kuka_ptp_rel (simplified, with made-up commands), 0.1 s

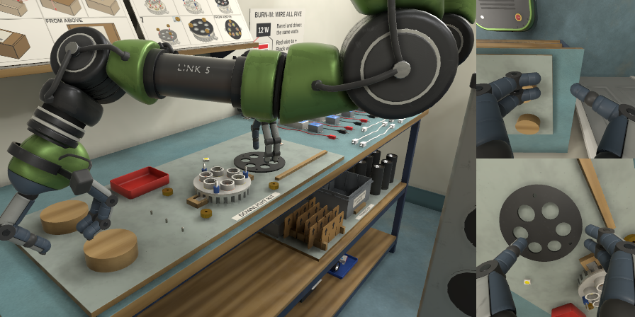R joints -11 -10 92 -31 -54 -127, 442 -195 57, 0 0 -100, -87 49 1, 84, tips 0 -51 145, 12 50 147, -12 50 147. L joints 28 -19 112 -35 -72 -118, 315 413 132, 0 0 -100, 8 100 0, 38, tips 0 28 130, 12 -27 130, -12 -27 131. Torso joints 799. Base. Camera -129 582 425, 60 -71 -38, -76 -65 0

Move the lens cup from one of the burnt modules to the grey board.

R: PTP_REL {A1 0.00, A2 -0.21, A3 1.02, A4 0.30, A5 -0.69, A6 -0.51}
R: GRIP(84.4)
L: PTP_REL {A1 -1.13, A2 0.26, A3 -0.22, A4 -0.35, A5 -0.67, A6 0.95}
L: GRIP(38.4)
